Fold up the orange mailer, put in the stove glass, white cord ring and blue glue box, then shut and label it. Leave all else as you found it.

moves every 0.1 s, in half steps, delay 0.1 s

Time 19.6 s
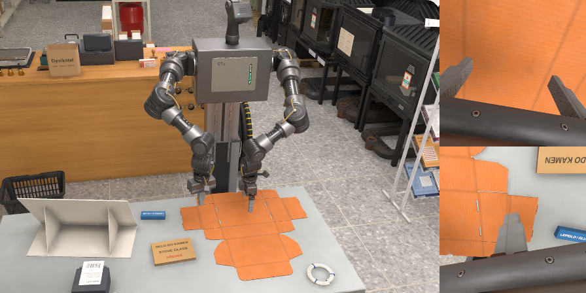C531 R496801618500600501406501466000e455697645 L549820653500600500519501402110e596719674

R498616487497520501500 L503526499
R503610499 L502526501
R503590499498500499500 L502524501
R503552499 L499516502
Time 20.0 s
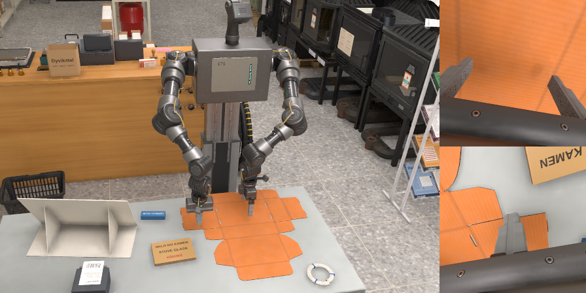C531 R495823615500600501402500481000e463715649 L549825653500600500519500402110e594722675

R501518498 L499506502
hold
hold
hold
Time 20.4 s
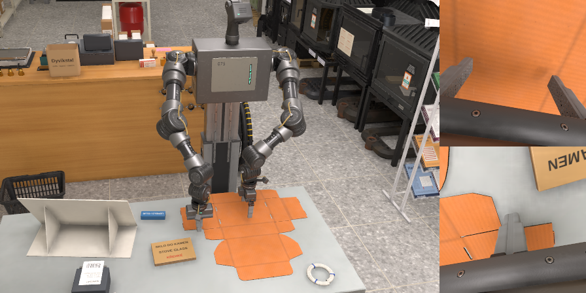C531 R495828615500600500402500481000e464717649 L549827653500600500519500402110e594723676

hold
L504516498
L508530495
L507532497500498500500
